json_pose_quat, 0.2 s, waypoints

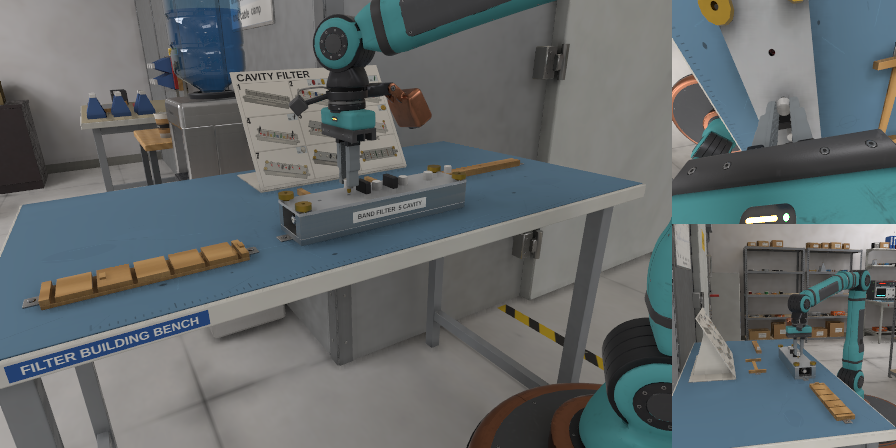R 348 424 88, 0 0 -100, 94 34 0, 16. Camera -412 554 295, 93 -13 -36, -15 -99 -4
{"arm": {"position": [0.348, 0.424, 0.088], "rotation": [0.001, 0.574, 0.819, 0.000], "gripper": 0.016}}

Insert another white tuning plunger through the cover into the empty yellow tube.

{"arm": {"position": [0.348, 0.424, 0.083], "gripper": 0.000}}
